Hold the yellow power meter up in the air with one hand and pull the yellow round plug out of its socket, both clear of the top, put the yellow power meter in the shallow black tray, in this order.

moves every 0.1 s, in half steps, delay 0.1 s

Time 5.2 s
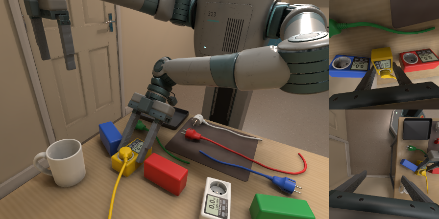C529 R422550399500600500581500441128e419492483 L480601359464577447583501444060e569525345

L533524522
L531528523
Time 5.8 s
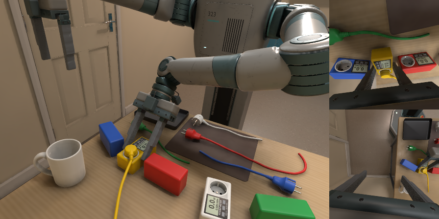C529 R422549399500600500581500441128e419492483 L483601362464577447583501444060e570525345

hold
L508518505503500498500
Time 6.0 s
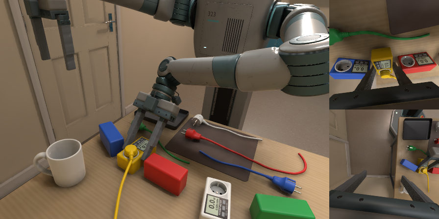C529 R422550399500600500581500441128e419492483 L483601362463576446583501444060e570525345

L504504500500500500510
L503500498500500500506
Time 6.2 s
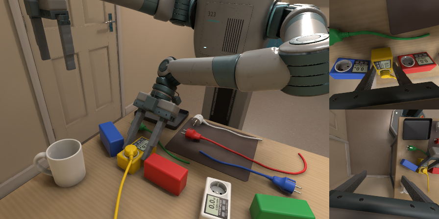C529 R422550399500600500581500441128e418492483 L484601362463576446583501444060e570525345

hold
hold
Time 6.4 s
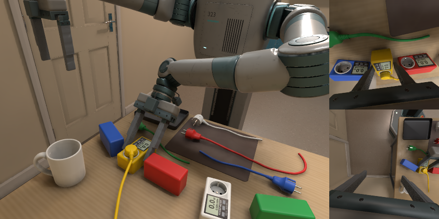C529 R422550399500600500581500441128e419492484 L484603362464576446583500444066e570526345

L503494501
R504498502 L503506501502500499500
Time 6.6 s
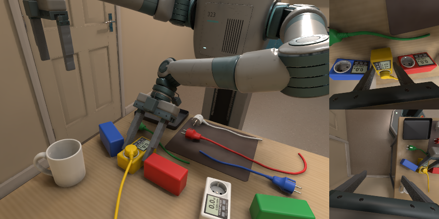C529 R422550399500600500581500441128e419492484 L484602361463576446583500444066e570525345

L503518501505500497500
L504524502507500496500
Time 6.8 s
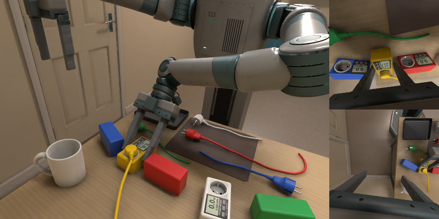C529 R422549399500600500581500441128e419492484 L484602361464576446583500444066e570525345

L504520502
L504512502
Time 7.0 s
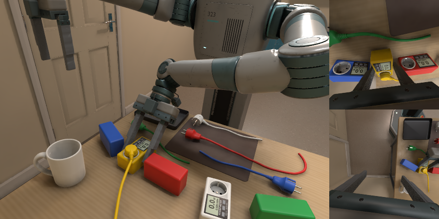C529 R422550399500600500581500441128e419492484 L484604361465578448583500444066e570526345

hold
hold
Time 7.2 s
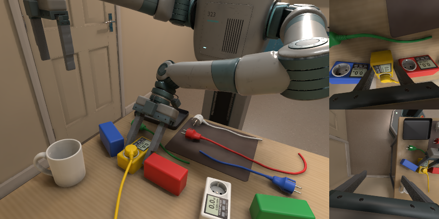C529 R422550399500600500581500441128e418492484 L484605361465578449583500444066e570527345

L503500501500500500460
L503500501500500500460
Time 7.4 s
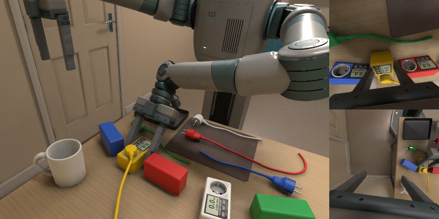C529 R422550399500600500581500441128e418492484 L484606362465578449583500444066e570527345

L503500501500500500490
L503500501500500500490
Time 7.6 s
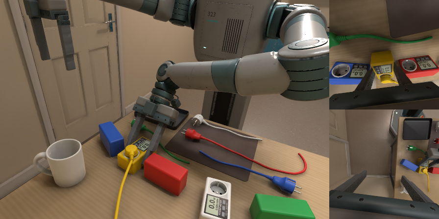C529 R422550399500600500581500441128e418492484 L484606362465578449583500444060e570527345

L503500501500500500490
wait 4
L504482502
L505460504
L506424506500500500500
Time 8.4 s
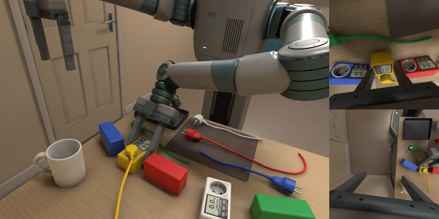C529 R422550399500600500581500441128e418492484 L484605362465579449583500444060e570527345

R506496498500500500460 L505394508
R519494493500500500460 L505370511500504500500
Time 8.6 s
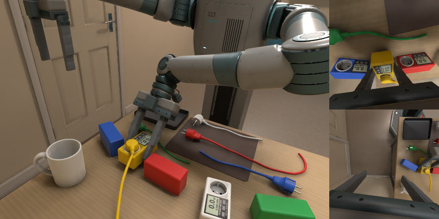C529 R422550399500600500581500441127e418492484 L484599362465579449583500444060e570524344

R534492483500500500460 L502364515501510497500
R561486466502500499460 L493382519501522497500
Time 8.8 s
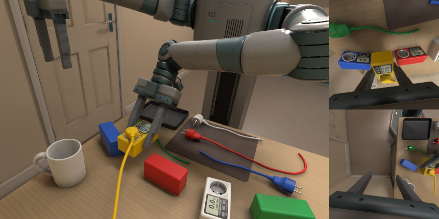C529 R423549399500600500581500441088e419492483 L484588363465579449582500443060e571517344

R582482450501500497460 L485408521502534496500
R601478439501502497487 L478438521502544496500
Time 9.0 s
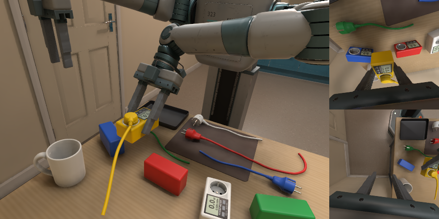C529 R428548396501600501581500441047e420491481 L484579365463579452578499438060e572510343

R612478434502502496500 L475456520503548498500
R618476432e545478410 L473470522503548498500
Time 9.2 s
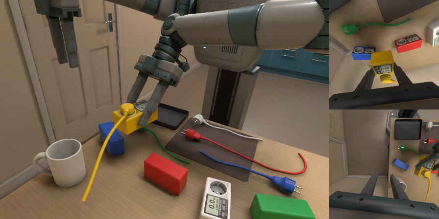C529 R436547390501600501580499441045e422490475 L482574366458580458570499428060e574505342

R620476431501500494500e550480407 L472472523503548498500
R620474431e556476408 L474476523503548498500
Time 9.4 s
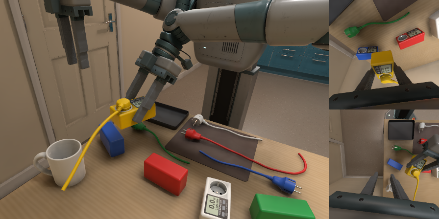C529 R446545385502600502580499440045e425489468 L479572368453581465559499420060e577504342

R617478431501500494500 L478478521503544498500
R610496438 L483482518502536499500
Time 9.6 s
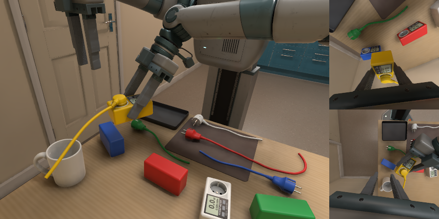C529 R455543379504600502580498440045e429487461 L477570370450582472548500412060e579502341

R596516446500502496500 L488484515502526499500
R567534465
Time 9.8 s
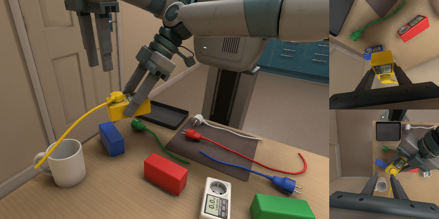C529 R464543374505600503580498440045e434485454 L475569371448583478539500408060e581502340

R539538483 L496492505
R518530495
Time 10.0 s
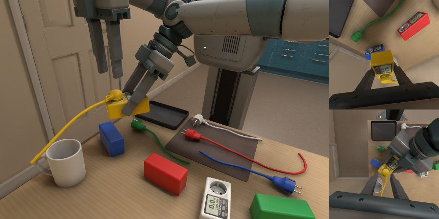C529 R469546370505600503580497440045e437486449 L475569372447583481535500406060e581501340

hold
R504504502500500500500
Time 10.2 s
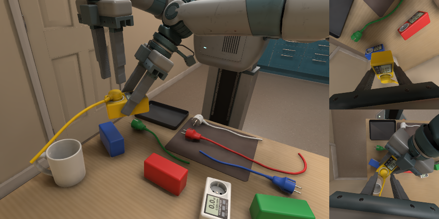C529 R471549370506600502580497440045e437488448 L475568372447583481535500406060e581501340

hold
R501498502
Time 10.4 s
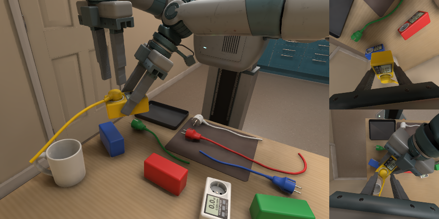C529 R471549370506600502580497440045e437489448 L475568372447583481535500406060e581501340

hold
hold
hold
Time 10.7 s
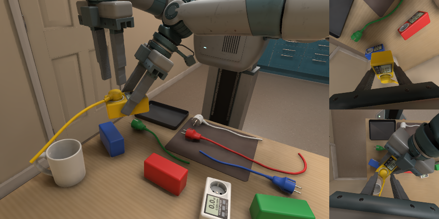C529 R471549370506600503580497440045e437489448 L475568372447583481535500406060e581501340

R502496503 L500498504500502500500
hold
hold
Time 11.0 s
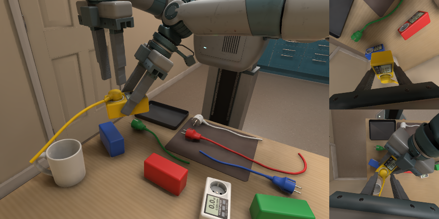C529 R471549370506600503580497440045e437489448 L474569372447583481534500406060e581501340

hold
R502510503499500498500
R499524503
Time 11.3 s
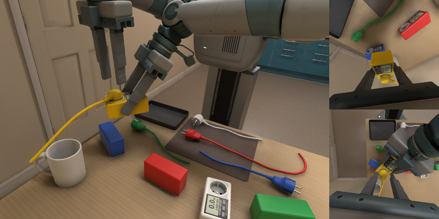C529 R471549370506600503580497440045e437488448 L474569372447583481534500406060e581501340

R498536504
R498542504499500498500
